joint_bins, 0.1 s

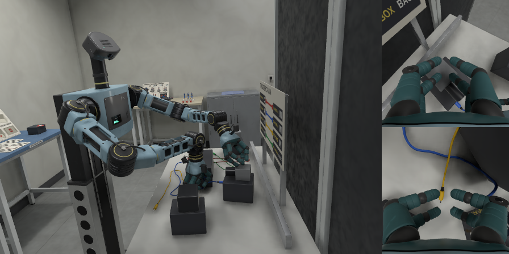R joints 57 22 -72 84 59 -91 -1, 487 -77 897, 1 0 -100, 54 84 0, 15, tips 19 -16 109, 19 16 109, -19 16 109, -19 -16 109. L joints 64 11 -62 62 60 -51 86, 666 -44 1017, 49 -52 -70, -73 -69 0, 14, tips 19 15 131, 19 -15 131, -19 -15 131, -19 15 131. Torso joints 777. Base. Camera 746 -1011 1434, -27 93 -26, 96 26 -8

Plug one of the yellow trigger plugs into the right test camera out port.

126 128 127 127 127 130 131 37 128 128 128 128 128 128 128 128 128 128 128 128 128 128 128 128 128 128 128 32 128 128 128 128 128 128 128 128 128 128 128 128 128 128 128 128
